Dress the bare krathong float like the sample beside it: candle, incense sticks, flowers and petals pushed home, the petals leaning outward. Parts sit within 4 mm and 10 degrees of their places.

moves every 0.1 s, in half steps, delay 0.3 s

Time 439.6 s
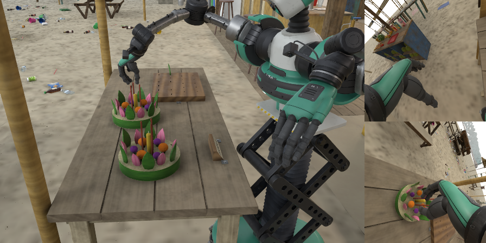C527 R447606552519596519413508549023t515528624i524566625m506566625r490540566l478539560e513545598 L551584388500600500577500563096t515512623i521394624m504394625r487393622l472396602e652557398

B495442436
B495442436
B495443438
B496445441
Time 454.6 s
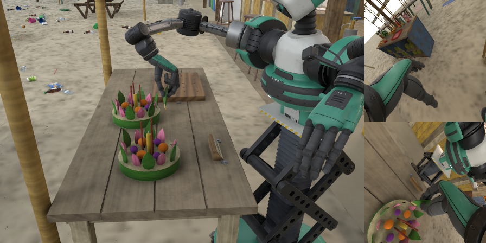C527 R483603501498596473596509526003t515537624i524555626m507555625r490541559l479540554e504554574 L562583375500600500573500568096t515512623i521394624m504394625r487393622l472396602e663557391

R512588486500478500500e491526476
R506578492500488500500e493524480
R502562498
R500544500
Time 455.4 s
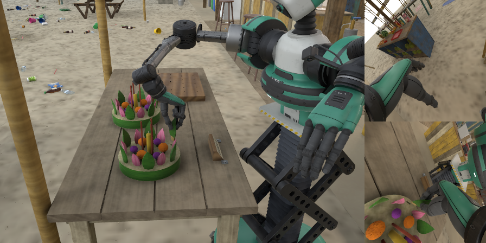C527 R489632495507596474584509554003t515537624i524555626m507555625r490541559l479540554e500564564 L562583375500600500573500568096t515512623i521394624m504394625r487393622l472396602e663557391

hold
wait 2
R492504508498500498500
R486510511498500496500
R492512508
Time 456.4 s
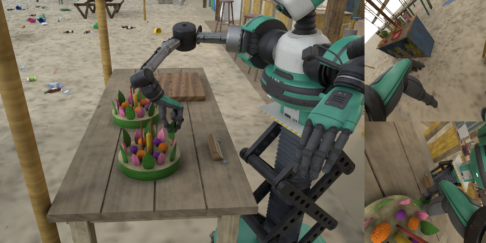C527 R488635497508596473584508554003t515537624i524555626m507555625r490541559l479540554e500565564 L562583375500600500573500568096t515512623i521394624m504394625r487393622l472396602e663557391

R504506498
R502510498
R500512500
R498514500
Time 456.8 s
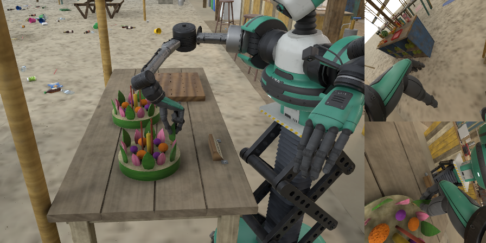C527 R489636496508596473584508554003t515537624i524555626m507555625r490541559l479540554e500566564 L562583375500600500573500568096t515512623i521394624m504394625r487393622l472396602e663557391

R496514502
R498514500
R500512500
R500508500
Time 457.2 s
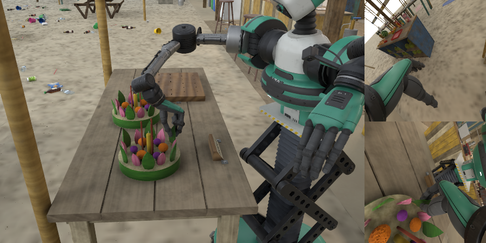C527 R488639496508596473584508554003t515537624i524555626m507556625r490541559l479540554e500567563 L562583375500600500573500568096t515512623i521394624m504394625r487393622l472396602e663557391

hold
hold
hold
hold
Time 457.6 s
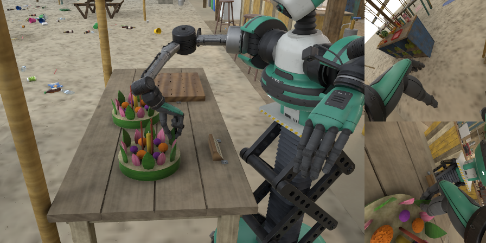C527 R488641496508596473584508554003t515537624i524555626m507555625r490541559l479540554e500568563 L562583375500600500573500568096t515512623i521394624m504394625r487393622l472396602e663557391

R500498500t501503499i500498499m500499499
R500496500t501500500i500499500m500499500
Rt500499500i500501500m500501500
Rt500498500i500502500m500502500
Rt500498500i500503500m500503500
Rt500497500i500503500m500503500
Rt500494500i500508500m500507500r500500502l500500502
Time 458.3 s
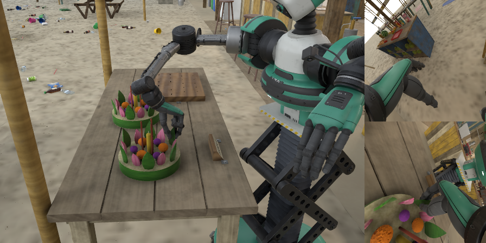C527 R488641496508596473584508554005t516536625i524556626m507556625r490541559l479540554e500568563 L562584375500600500573500568096t515512623i521394624m504394625r487393622l472396602e663557391

Rt500495500r500498503l500499504
Ri500505500r500498503
R502490500r500499503e500490500
R504468502l501500502e502482508
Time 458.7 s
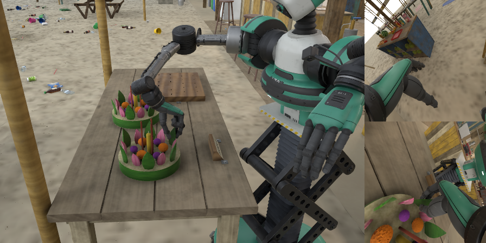C527 R488641496508596473584508554013t515532625i524560626m507560625r490541560l479540554e500568563 L562583375500600500573500568096t515512623i521394624m504394625r487393622l472396602e663557391

R504450510500504500500m499500500r500500502e503474516
R499444522502516500500i500499500r500500502
R493450530504526500500l500500501
R485462537504534500500r500501501
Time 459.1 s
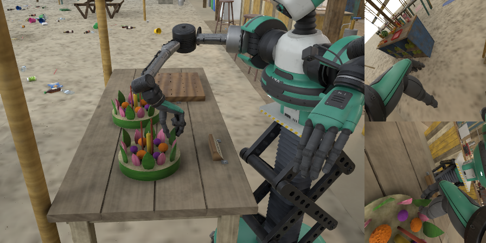C527 R488638496508596473584508554020t515529624i524565626m507564625r490540564l478539558e500566563 L562583375500600500573500568096t515512623i521394624m504394625r487393622l472396602e663557391

R476472541504538500500
R470478541504538500500
R467480541504538500500t500496500i500504500m500504500
R465480541504538500500t500491500i500510500m500509500
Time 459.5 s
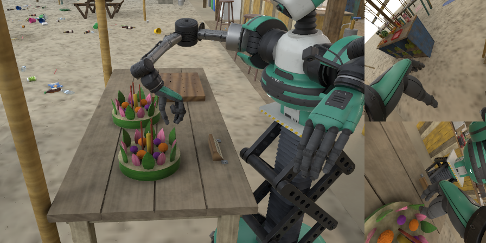C527 R487628502503596474592507539020t515529625i524564626m506565625r490540566l479539560e503562572 L562583375500600500573500568096t515512623i521394624m504394625r487393622l472396602e663557391

R464480543506540500500t500486500i500515500m500514500e517490533
R464480543506540500500t500483500i500517500m500517500
R467482541504538498500t500483500i500516499m500516500
R468482541504538498500
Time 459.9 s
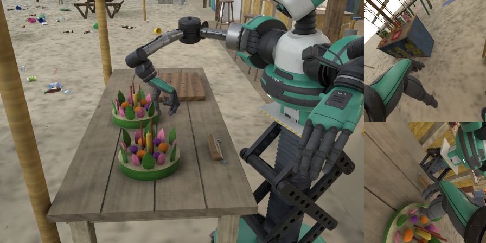C527 R480623511496597477599506511028t515525625i524568626m506568625r490540566l478539560e506562580 L562584375500600500573500568096t515512623i521394624m504394625r487393622l472396602e663557391

R470482541504538498500
R475480539504538498500
R479480537504538498500
R481480537504538498500
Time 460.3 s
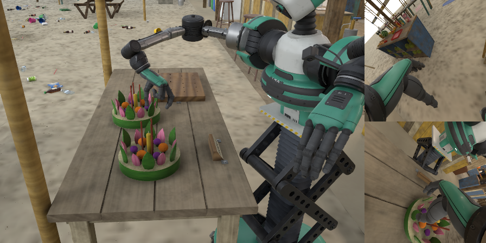C527 R472619521492598482598505483067t515506625i524588625m506588625r490540566l478539560e510561586 L562583375500600500573500568096t515512623i521394624m504394625r487393622l472396602e663557391

R485482535504538498500
R491482536504538498500e525494531
R497480534502538498500
R503480532502538496500
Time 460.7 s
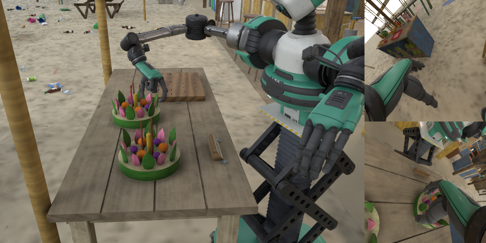C527 R467615529489599488590504456070t515504625i524589625m506589625r490540566l478539560e514561592 L562583375500600500573500568096t515512623i521394624m504394625r487393622l472396602e663557391

R507482530502538496500
R511482528502538496500
R515482529502538496500
R519480529502538496500
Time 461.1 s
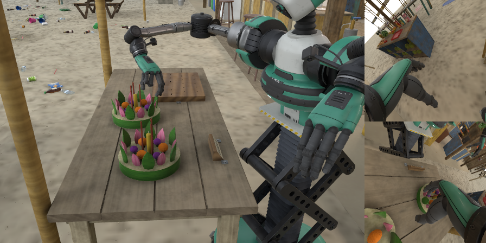C527 R466611537489599493574504432070t515504625i524589625m506589625r490540566l478539560e519561599 L562583375500600500573500568096t515512623i521394624m504394625r487393622l472396602e663557391

R521480527502540496500
R525482525500540496500
R529482525500538496500
R531480525500538496500
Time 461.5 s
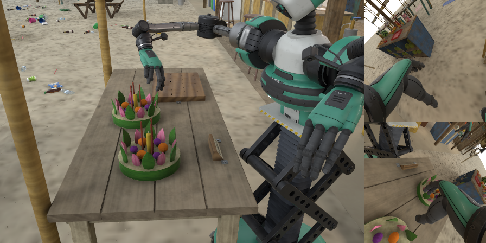C527 R469607543490599497552503414070t515504625i524589625m506589625r490540566l478539560e528563607 L562584375500600500573500568096t515512623i521394624m504394625r487393622l472396602e663557391

R531482525500538496500
R531482525500538496500
R529482525500538494500
R527482525498538496500e550528514
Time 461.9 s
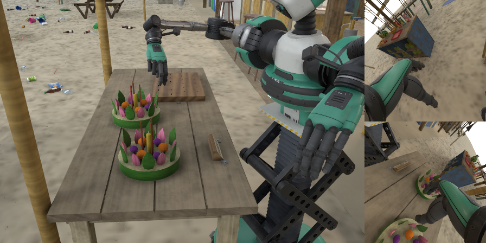C527 R475603549493600500525502403070t515504625i524589625m506589625r490540566l478539560e539567613 L562583375500600500573500568096t515512623i521394624m504394625r487393622l472396602e663557391

R525486527498538496500
R523492527498538496500
R517502525498534496500
R507516518498524498500
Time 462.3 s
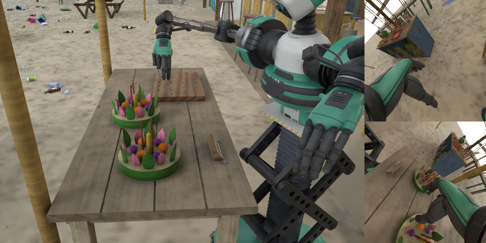C527 R482600554496600501497501400070t515504625i524589625m506589625r490540566l478539560e550572618 L562583375500600500573500568096t515512623i521394624m504394625r487393622l472396602e663557391

R502524510500512498500
R500516504
hold
R500500500500500500500
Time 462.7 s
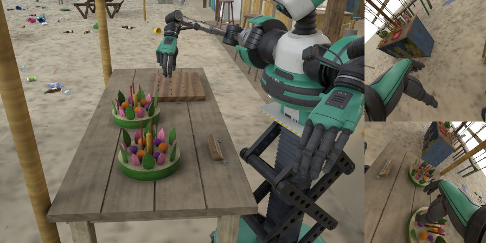C527 R485600559499600500473500404070t515504625i524589625m506589625r490540566l478539560e560576620 L562583375500600500573500568096t515512623i521394624m504394625r487393622l472396602e663557391

hold
hold
hold
hold
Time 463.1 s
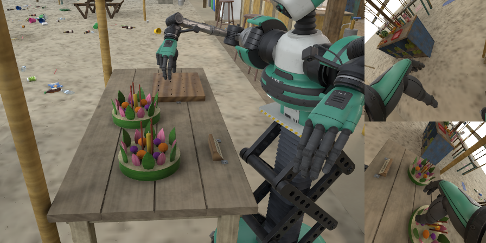C527 R485602560500600500471500404070t515504625i524589625m506589625r490540566l478539560e560576620 L562583375500600500573500568096t515512623i521394624m504394625r487393622l472396602e663557391

hold
hold
hold
hold
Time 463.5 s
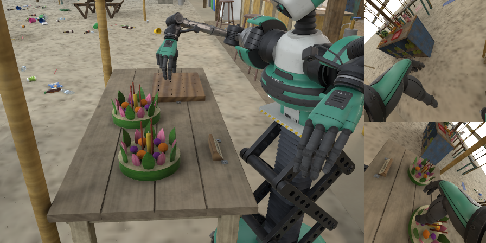C527 R485602560500600500471500404070t515504625i524589625m506589625r490540566l478539560e561576620 L562583375500600500573500568096t515512623i521394624m504394625r487393622l472396602e663557391

hold
hold
hold
hold
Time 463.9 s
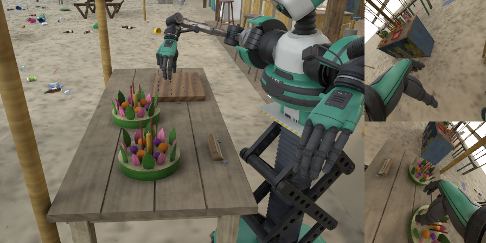C527 R485602560500600500471500404070t515504625i524589625m506589625r490540566l478539560e561576620 L562583375500600500573500568096t515512623i521394624m504394625r487393622l472396602e663557391

done
